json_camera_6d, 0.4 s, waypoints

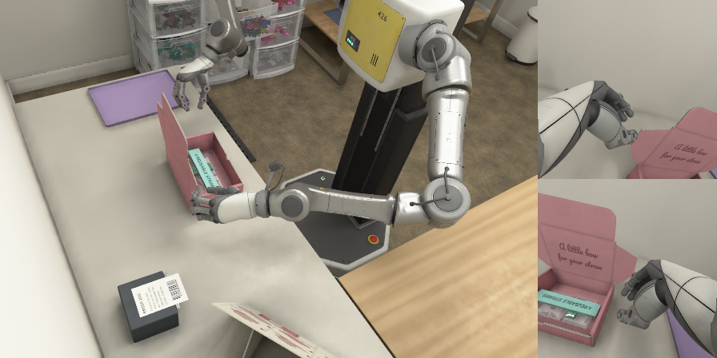R -232 -226 1421, -2 91 41, -92 14 -37, 26, tips 15 29 134, 25 72 135, 7 71 135, -11 72 131. L -159 36 1134, -67 -21 71, 73 -37 57, 25, tips 15 -30 134, 25 -71 135, 7 -71 135, -11 -73 132. Base. Camera 1095, 11 -65 -75
{"right": {"position": [-0.232, -0.226, 1.421], "rotation": [0.397, 0.387, -0.832, -0.918, 0.144, -0.371], "gripper": 0.026, "thumb": [0.015, 0.029, 0.134], "index": [0.025, 0.072, 0.135], "middle": [0.007, 0.071, 0.135], "ring": [-0.011, 0.072, 0.131]}, "left": {"position": [-0.159, 0.036, 1.134], "rotation": [-0.144, -0.903, -0.404, 0.732, -0.372, 0.571], "gripper": 0.025, "thumb": [0.015, -0.030, 0.134], "index": [0.025, -0.071, 0.135], "middle": [0.007, -0.071, 0.135], "ring": [-0.011, -0.073, 0.132]}, "base": [0.000, 0.000, 0.000]}

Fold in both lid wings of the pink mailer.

{"right": {"position": [-0.279, -0.246, 1.402], "rotation": [0.350, 0.120, -0.929, -0.936, 0.074, -0.343], "gripper": 0.026, "thumb": [0.015, 0.029, 0.134], "index": [0.025, 0.072, 0.135], "middle": [0.007, 0.071, 0.135], "ring": [-0.011, 0.072, 0.132]}, "left": {"position": [-0.159, 0.037, 1.133], "rotation": [-0.145, -0.903, -0.405, 0.732, -0.373, 0.570], "gripper": 0.025, "thumb": [0.015, -0.030, 0.134], "index": [0.025, -0.071, 0.135], "middle": [0.007, -0.071, 0.135], "ring": [-0.011, -0.073, 0.132]}, "base": [0.000, 0.000, 0.000]}
